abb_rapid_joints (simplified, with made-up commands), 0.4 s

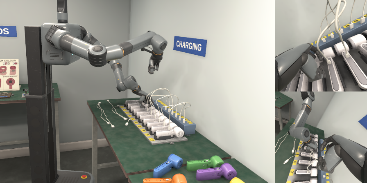R joints 61 38 -38 78 95 -88 -44, 618 -85 339, -9 -3 -100, -1 100 -3, 9, tips 17 29 108, 26 64 109, 6 44 75, -13 40 67. L joints 51 28 -86 82 16 -75 122, 602 48 75, 11 -7 -99, -83 -55 -5, 7, tips 16 -29 108, 25 -59 109, 6 -45 64, -14 -43 57. Torso joints 793. Base. Camera 601 -1619 627, -4 97 -25, 100 5 5
T_ROB_R: MoveAbsJ [61.3,38.4,-37.8,78.3,95.0,-87.8,-44.3], v10, fine, tool0;
T_ROB_R: g_MoveTo 8.6;
T_ROB_R: Set_thumb [17.3,28.9,107.7];
T_ROB_R: Set_index [25.5,64.0,109.1];
T_ROB_R: Set_middle [5.6,44.0,75.1];
T_ROB_R: Set_ring [-13.1,40.1,66.7];
T_ROB_L: MoveAbsJ [51.4,28.3,-86.2,82.3,16.2,-74.9,121.8], v10, fine, tool0;
T_ROB_L: g_MoveTo 6.8;
T_ROB_L: Set_thumb [16.0,-28.6,107.7];
T_ROB_L: Set_index [25.0,-58.9,109.0];
T_ROB_L: Set_middle [5.6,-44.9,64.3];
T_ROB_L: Set_ring [-13.5,-42.6,57.4];
Set_torso [793.3];
Set_base [0.0,0.0,0.0];

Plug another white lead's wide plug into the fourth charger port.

T_ROB_R: MoveAbsJ [56.3,39.5,-38.7,86.1,94.5,-86.2,-45.2], v150, fine, tool0;
T_ROB_R: g_MoveTo 8.8;
T_ROB_R: Set_thumb [17.4,28.7,107.7];
T_ROB_R: Set_index [25.3,64.1,109.1];
T_ROB_R: Set_middle [5.6,44.1,74.8];
T_ROB_R: Set_ring [-13.2,40.6,66.7];
T_ROB_L: MoveAbsJ [44.4,47.9,-84.9,106.0,9.7,-75.1,128.0], v300, fine, tool0;
T_ROB_L: g_MoveTo 16.2;
T_ROB_L: Set_thumb [17.0,-23.6,107.7];
T_ROB_L: Set_index [25.7,-68.4,108.9];
T_ROB_L: Set_middle [5.6,-44.4,72.9];
T_ROB_L: Set_ring [-13.3,-40.1,66.1];
